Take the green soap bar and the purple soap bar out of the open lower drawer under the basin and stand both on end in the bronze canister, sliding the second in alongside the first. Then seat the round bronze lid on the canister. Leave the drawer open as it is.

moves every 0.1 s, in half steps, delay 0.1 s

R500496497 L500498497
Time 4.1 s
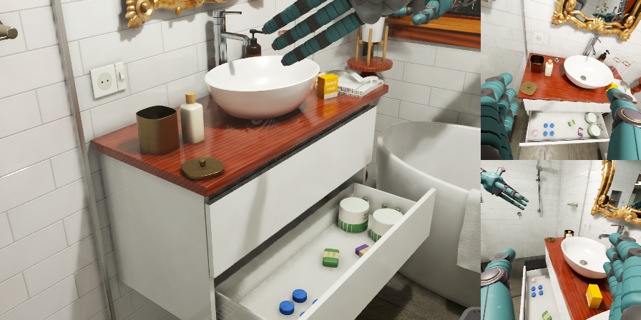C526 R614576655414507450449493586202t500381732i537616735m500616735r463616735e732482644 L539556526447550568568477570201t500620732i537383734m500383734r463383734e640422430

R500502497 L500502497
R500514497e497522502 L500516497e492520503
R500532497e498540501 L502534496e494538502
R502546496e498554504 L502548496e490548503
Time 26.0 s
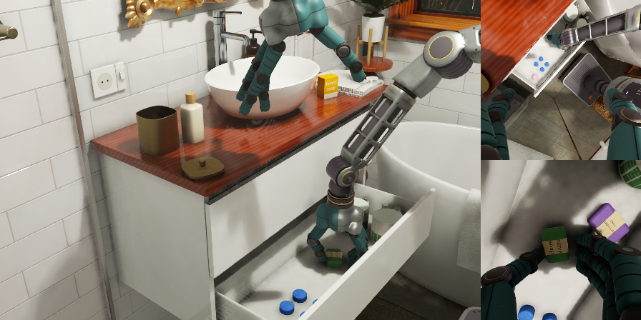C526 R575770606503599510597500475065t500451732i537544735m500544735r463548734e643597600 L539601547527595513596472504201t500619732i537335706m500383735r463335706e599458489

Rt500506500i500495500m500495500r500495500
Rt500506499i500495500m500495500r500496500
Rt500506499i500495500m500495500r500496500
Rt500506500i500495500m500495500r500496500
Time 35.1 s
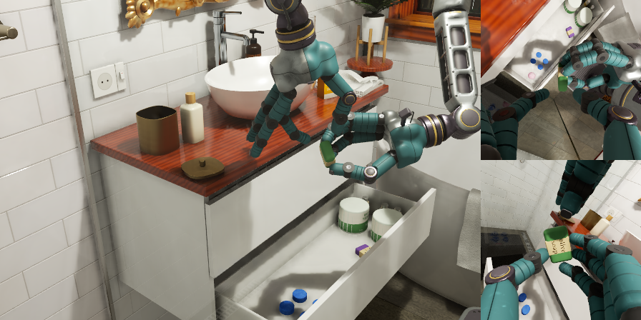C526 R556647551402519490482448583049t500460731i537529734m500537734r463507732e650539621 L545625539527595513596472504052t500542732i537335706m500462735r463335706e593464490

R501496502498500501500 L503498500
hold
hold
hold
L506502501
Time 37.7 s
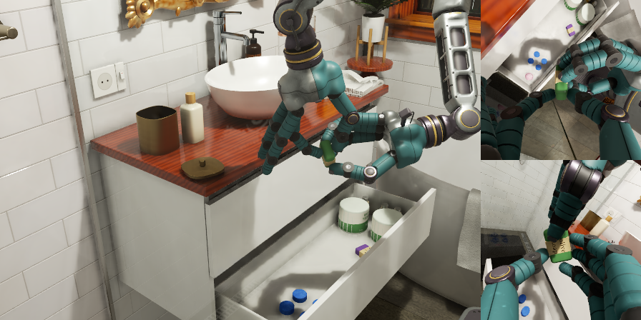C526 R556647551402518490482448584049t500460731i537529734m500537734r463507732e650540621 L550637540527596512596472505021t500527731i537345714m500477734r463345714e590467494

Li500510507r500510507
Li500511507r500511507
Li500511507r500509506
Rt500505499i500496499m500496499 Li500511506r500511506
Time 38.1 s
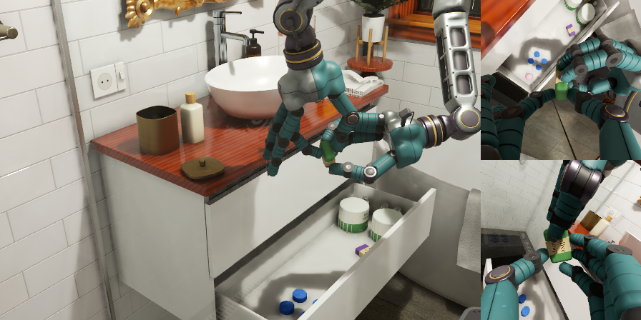C526 R556647551402518490482448584049t500460731i537529734m500537734r463507732e650540621 L550637540527596512596472505021t500527731i537357722m500477734r463357723e590467494

Rt500499500i500499500m500499500 Li500511506r500510506
Ri500501500m500501500r500501500 Li500511506
Rt500499500i500502500m500502500r500502500 Li500510505r500506503
Rt500498500i500503500m500503500r500503500
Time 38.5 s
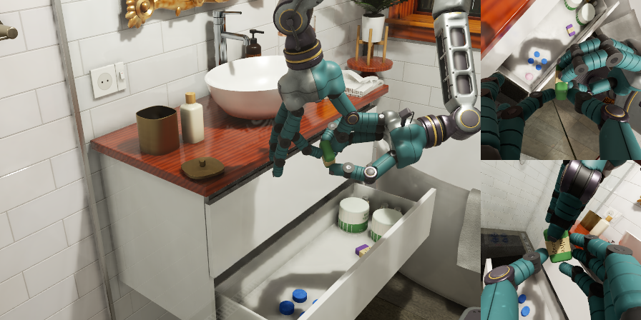C526 R556647551402518490482448584052t500458732i537530735m500538735r463508732e650539621 L550637540527596512596472505021t500527731i537371730m500477734r463367729e590467494

Rt500497500i500503500m500503500r500504500
Rt500491500i500511500m500508500r500515501 Lr500503501
Rt500486500i500515500m500513500r500526502
Rt500483500i500519500m500516500r500535502 Lr500503501
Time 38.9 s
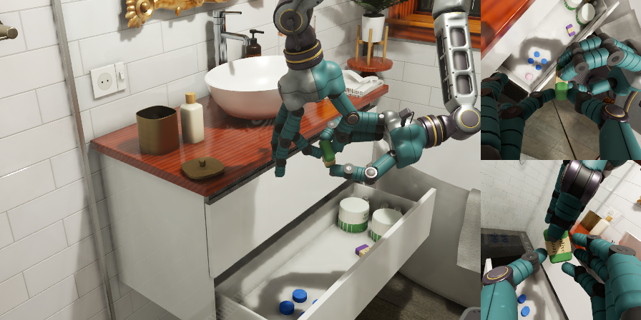C526 R556647551402518490482448584063t500453732i537538735m500544735r463518733e650540621 L550637540527596512596472505021t500527731i537375732m500477734r463373731e590467494

Rt500482500i500518500m500517500
Rt500481500i500518500m500518500r500531500
Rt500484500i500516500m500515500r500524500
Rt500491500m500508500
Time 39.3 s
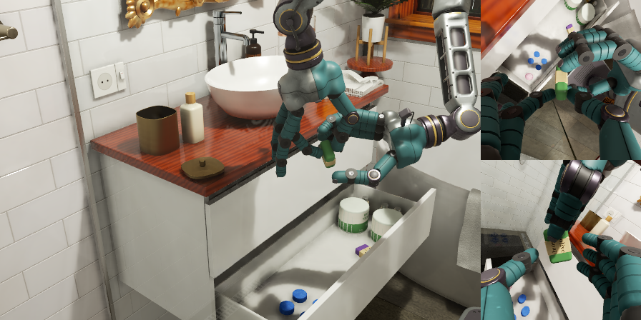C526 R556647551402518490482448584105t500432732i537560735m500565735r463556735e650540621 L550637540527596512596472505021t500527731i537375732m500477734r463375732e590467494

Rt500497500m500502500
R506496501t500502500m500498500
R510496500t500503500
R518494501 L501490494
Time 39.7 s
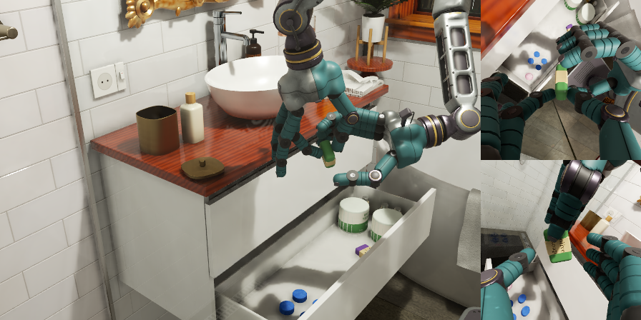C526 R557647551402518490482448584114t500427732i537568735m500569735r463567735e650540621 L550637540527596512596472505021t500527731i537375732m500477734r463375732e590467494

R530490503 L499480486
R540492507502498499500 L493468480500504503500
R547496512502496496500 L486456481498508504500
R547508522505496494500 L474446489496512505500
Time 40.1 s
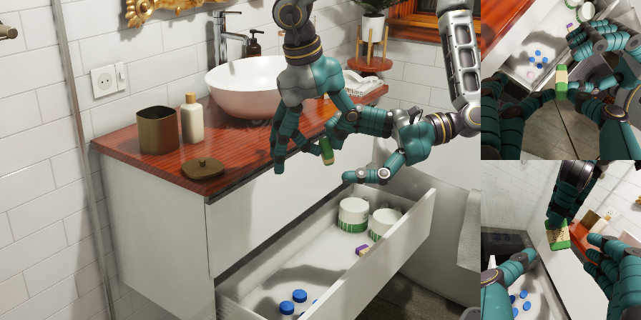C526 R563646552402519489481448583111t500429732i537568735m500568735r463567735e652538623 L548633537526596511596473503021t500527731i537375732m500477734r463375732e591466492

R544522532506492488500e520470510 L463436498493518508500
R531536541510490483500 L453432511490524510500
R519550551513486478500 L444430522490530513500
R511560557515484474500 L441432532489534516500
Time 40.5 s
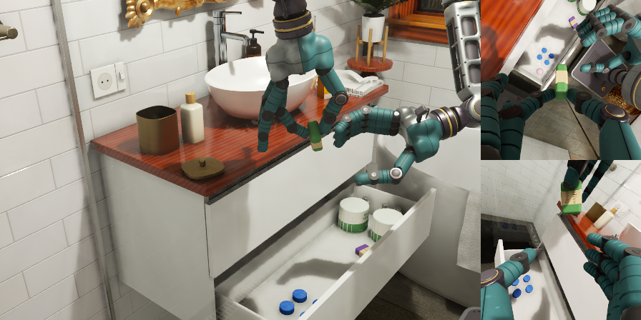C526 R571652559406529485471446579111t500429732i537568735m500568735r463567735e657532626 L539620537521598504597480491021t500527731i537375732m500477734r463375732e595462491

R506566561517484470500 L439434536488534517500
R504568562517484467500 L439432539488534517500
R503566560517484467500 L439432536488534517500
R505566559519484468500e484460472 L439434536488534517500
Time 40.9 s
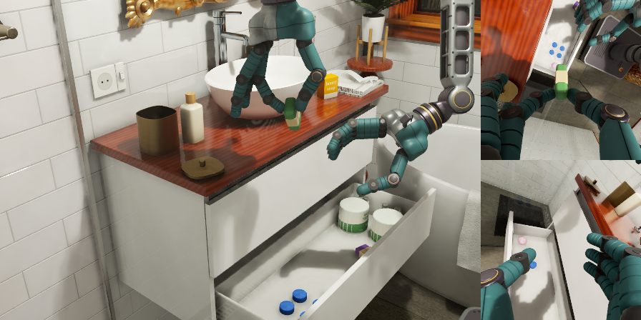C526 R572668571416550478450445567111t500429732i537568735m500568735r463567735e659522625 L525606543509599493594489468021t500527731i537375732m500477734r463375732e598462497

R508568557520484467500 L438438537489534518500
R511568554521484469500 L433448538489534518500
R515568554520486470500 L432458539489534518500e499528551
R521570551520484470500 L427466543489534518500
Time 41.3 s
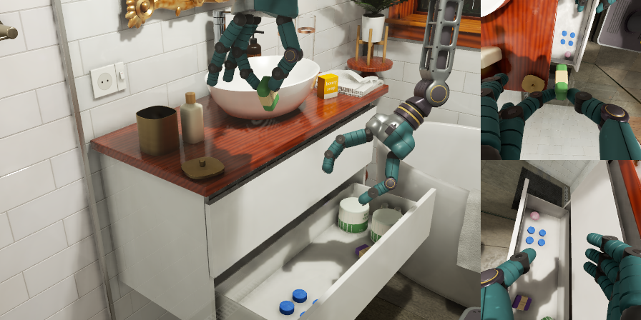C526 R574685583432569476431450552111t500429732i537568735m500568735r463567735e657517621 L510595551495599485584496446021t500527731i537375732m500477734r463375732e600463504

R526572548521484471500 L423476544489534518500
R529572545522482473500 L420482543489534518500
R531572544522482473500 L419488542490534520500
R531572544521482474500e483542498 L420490543490534520500
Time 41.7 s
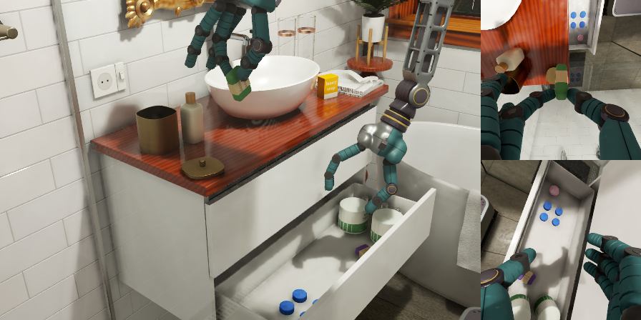C526 R580702594451584478415460535111t500429732i537568735m500568735r463567735e654521620 L492591560480596480568499427021t500527731i537375732m500477734r463375732e597471513

R531574541521482474500 L420494543492534519500
R533574543521482474500 L419498542492534519500
R534572545521482474500 L418504537491534522500
R535572546519480476500 L419512536491534522500
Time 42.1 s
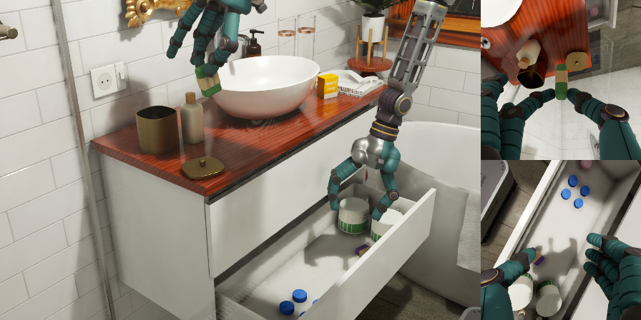C526 R587719603472595485405474517111t500429732i537568735m500568735r463567735e656533625 L474590568465592480549499413021t500527731i537375732m500477734r463375732e593480520

R535572543519480478500 L419520536491536522500
R534576542517480480500 L419526532492536519500
R531578537518480481500 L422528529492534519500
R530582533517484482500 L429526526494530519500
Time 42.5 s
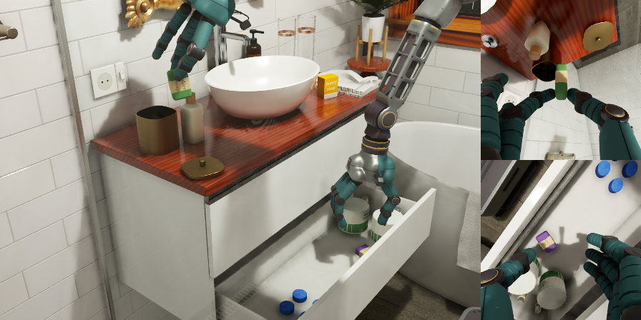C526 R595735613491599493400491499111t500429732i537568735m500568735r463567735e659551630 L456595575451585483526496404021t500527731i537375732m500477734r463375732e588490525

R524582525515488486500 L444522522495526516500
R519576518511490492500 L459514516497520512500
R511566512508494497500e489570476 L472506513498514511500
R506550505506498501500e494558482 L486502505500508507500
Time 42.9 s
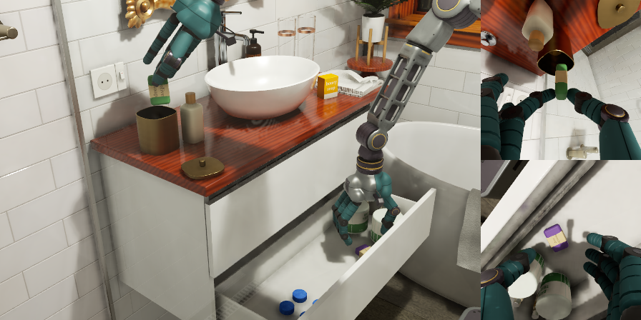C526 R600753619502600500401502490111t500429732i537568735m500568735r463567735e654567624 L444600580442580489511494401021t500527731i537375732m500477734r463375732e584498527

R504534502 L497498502
R502518499 L502496499501502502500
hold
R500498500
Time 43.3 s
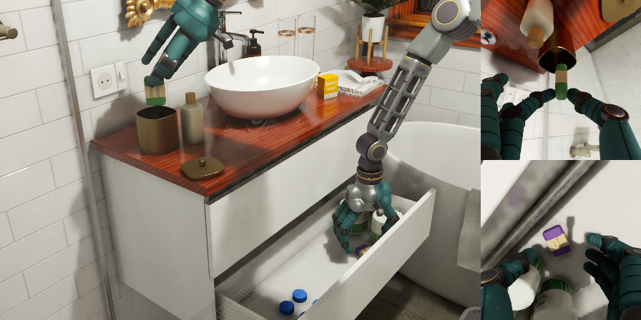C526 R600760619502600501401502489111t500429732i537568735m500568735r463567735e654576622 L442601581440579490508494401021t500527731i537375732m500477734r463375732e584499527

hold
hold
hold
Rt500503500i500497500m500497500r500497500 L503498498
Rt500505500i500495500m500495500r500495500 L504502495t500491497m500514495r500501500
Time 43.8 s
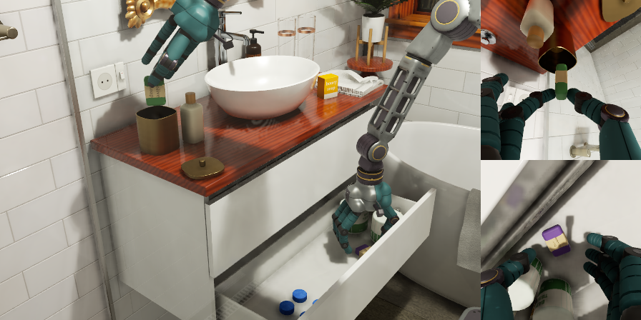C526 R600760619501600502401501489111t500429732i537568735m500568735r463567735e653576622 L442601581440579491508494400021t500527731i537375732m500477734r463375732e584498527

R502496499t500505500 L501508492501502502500t500492497m500513495
Rt500505500i500495500m500495500r500496500 L502512489m500512496
Rt500502500i500499500m500499500r500499500 L503518488501502502500t500493498
Rt500504500i500498500m500498500r500497500 L503520490m500511496
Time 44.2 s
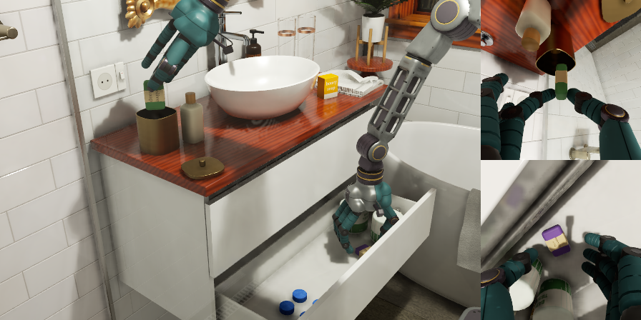C526 R600760619501600502401501489100t500434732i537563735m500563735r463562735e653575622 L442604579439579492507495400021t500527731i537375732m500477734r463376732e584498526

Rt500501500i500499500r500499500 L502524493503500500500
Rt500504500i500498500m500498500r500498500 L502524496
Rt500501500r500499500 L503526498
L504526499
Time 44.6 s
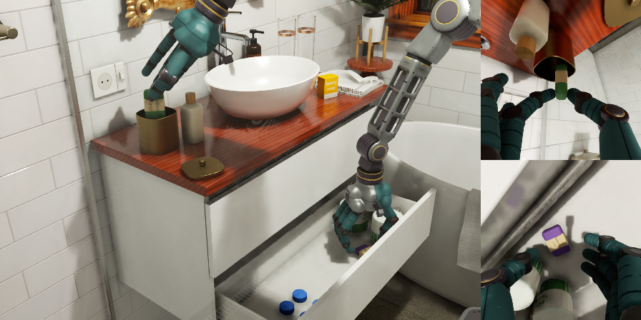C526 R600760619501600502401501489097t500437732i537561735m500562735r463561735e653575622 L442610578439579493507496400022t500527731i537375732m500477734r463376732e583499526

L504526499
L503526498
L504524499
L504522499
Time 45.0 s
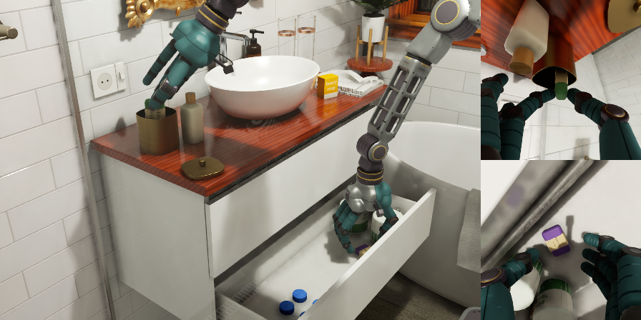C526 R600760619501600502401501489096t500437732i537561735m500561735r463561735e653575622 L442617578439579493507496400022t500527731i537375732m500477734r463376732e582502528

L504514499
L503508498
hold
hold
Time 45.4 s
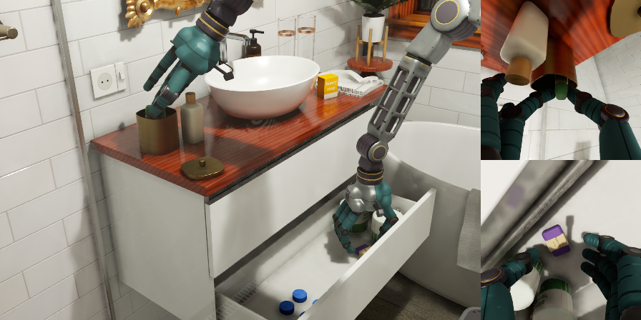C526 R600760619501600502401501489096t500437732i537561735m500561735r463561735e653575622 L442620578439579493507496400022t500527731i537375732m500477734r463376732e582504529

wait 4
L503494498
hold
hold
hold
R502498499 Lt500497499m500505498
R504502499500498500500 Lt500501500m500501500
